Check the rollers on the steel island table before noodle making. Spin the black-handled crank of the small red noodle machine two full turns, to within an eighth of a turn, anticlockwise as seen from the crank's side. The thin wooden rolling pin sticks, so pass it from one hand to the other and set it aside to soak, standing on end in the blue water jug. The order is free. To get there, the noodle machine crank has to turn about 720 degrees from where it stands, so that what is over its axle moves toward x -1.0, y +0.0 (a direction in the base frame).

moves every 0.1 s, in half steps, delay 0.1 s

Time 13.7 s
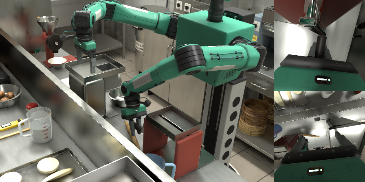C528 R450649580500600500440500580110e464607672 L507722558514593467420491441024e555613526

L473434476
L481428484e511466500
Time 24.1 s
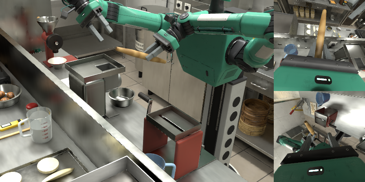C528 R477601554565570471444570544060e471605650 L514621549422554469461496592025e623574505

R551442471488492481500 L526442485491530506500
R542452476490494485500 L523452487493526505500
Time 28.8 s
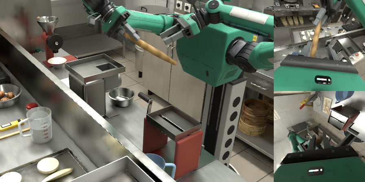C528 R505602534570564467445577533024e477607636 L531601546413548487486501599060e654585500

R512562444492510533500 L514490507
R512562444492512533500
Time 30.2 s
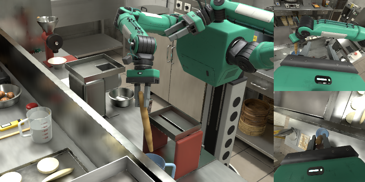C528 R511647495497584446412523541024e494604616 L534599547413548487486500599060e657585501

hold
hold
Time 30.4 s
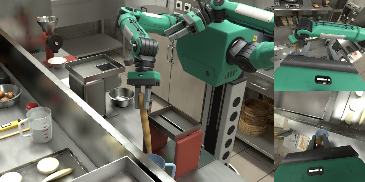C528 R511648494495584446412522542024e495604616 L534599547413548487486500599060e656585501

hold
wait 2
L500496506
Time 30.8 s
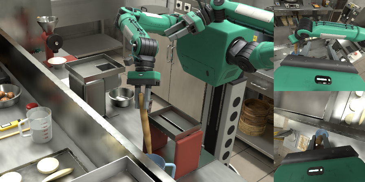C528 R511648494495584446412522542024e494604616 L534599547413548487486500599060e657585501

hold
hold
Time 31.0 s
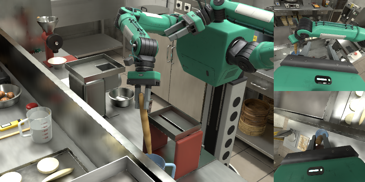C528 R511648494495584446412522542024e494604616 L534599547413548487486500599060e656585501

L500498504
hold
R501502502
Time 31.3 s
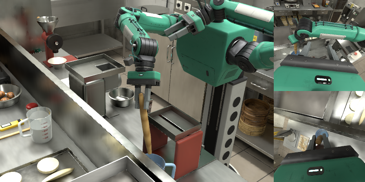C528 R511648494495584446412522542024e494604616 L534599547413548487486501599060e656585501

R503518501
R503536503
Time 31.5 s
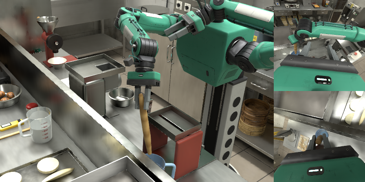C528 R511649494495584446412523542024e495604616 L534599547413548487486501599060e656585501

R503558503
R503574501e495538493
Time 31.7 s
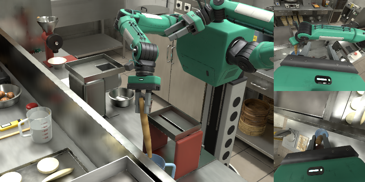C528 R511652494496584446412522542024e494606615 L534599547413548487486501599060e656585501

R503584503e496540491
R501584504e496544491
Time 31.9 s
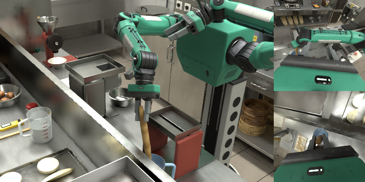C528 R511663493496584445412523542024e493610615 L534599547413548487486501599060e656585501

R501582504e496548491 L501498504
R502578506e498546490
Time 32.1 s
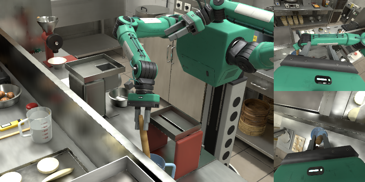C528 R511672493495584446412522542024e493614614 L534599547413548487486501599060e656585501

R502570506e501538491
R501556504e501536493
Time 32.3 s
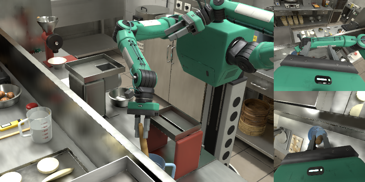C528 R512681493496584445412523542024e492619613 L534599547413548487486501599060e656585501

R500542504e503526492
R500530504
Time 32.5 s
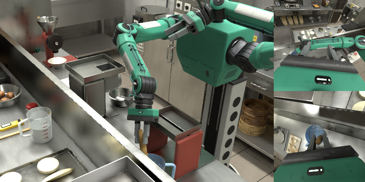C528 R512686493495584445412523542024e492622613 L534599547413548487486500599060e656585501

R500520504
R500512504
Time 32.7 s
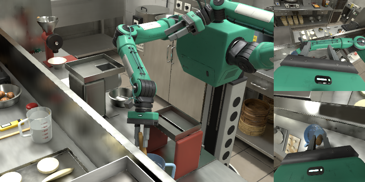C528 R512690493496584445412523542024e492624613 L534599547413548487486500599060e656585501

hold
hold
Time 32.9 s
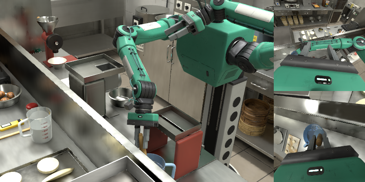C528 R512691493496583445412523542024e492625612 L534599547413548487486501599060e656585501

hold
R500502504502500499518
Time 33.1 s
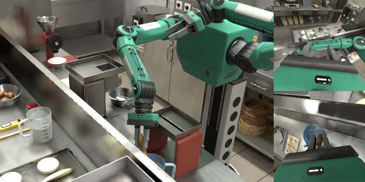C528 R512691493496583445412523542023e492625612 L534599547413548487486501599060e656585501

hold
hold
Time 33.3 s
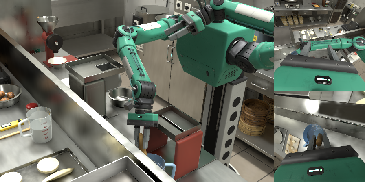C528 R512691493496583445412523542025e492625612 L534599547413548487486501599060e656585501

hold
R502492506
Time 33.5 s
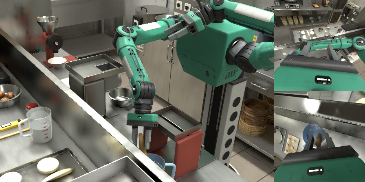C528 R511691493496584446412523542041e492625612 L534599547413548487486500599060e656585501

R503484512
R501472519
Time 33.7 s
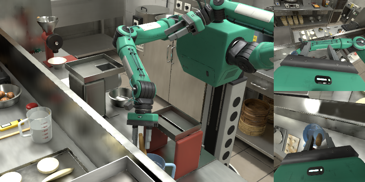C528 R512691494496584446412523542041e492625612 L534599547413548487486500599060e656585501

R500456528
R503440533e484458524
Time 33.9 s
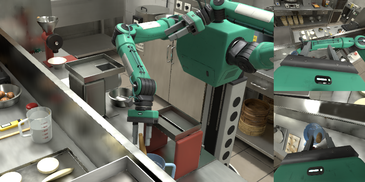C528 R512689495496584446412523542041e491623614 L534599547413548487486500599060e656585501

R504426537e483450528
R504416537e485448532
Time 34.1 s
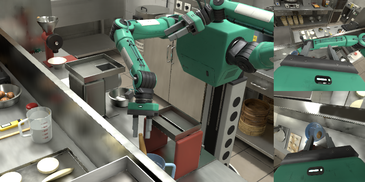C528 R512681499496584445412523542041e489618617 L534599547413548487486501599060e656585501

R503416535
R503422529
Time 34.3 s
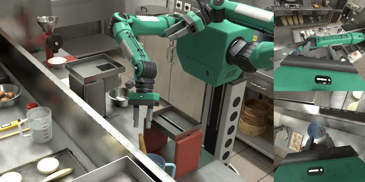C528 R512672503496584445412523542041e487612620 L534599547413548487486500599060e656585501

R503438523
R500460515
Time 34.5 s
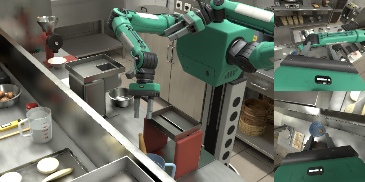C528 R513664506496584445412523542041e486608624 L534599547413548487486501599060e656585501

R501480508
hold
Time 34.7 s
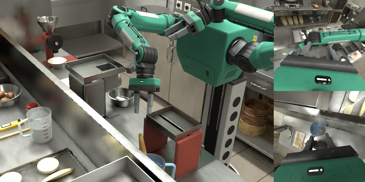C528 R512660507496584446412523542041e485605625 L534599547413548487486501599060e656585501

R501498504
hold
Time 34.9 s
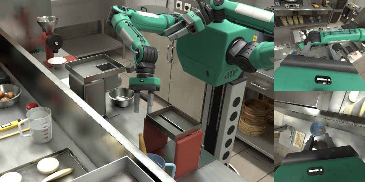C528 R513660507496584446412523542041e485605625 L534599547413548487486500599060e656585501

hold
hold
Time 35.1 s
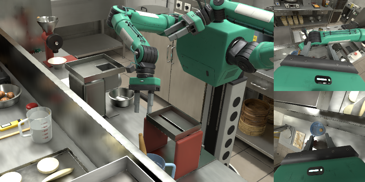C528 R513660507496584446412523542041e485605625 L534599547413548487486500599060e656585501

hold
hold
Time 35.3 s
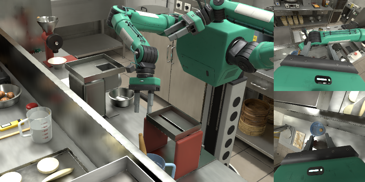C528 R513660507496584446412523542041e485605625 L534599547413548487486501599060e656585501

hold
hold
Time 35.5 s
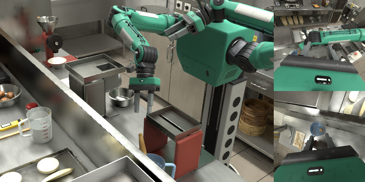C528 R513660507496584446412523542041e485605625 L534599547413548487486501599060e656585501

done
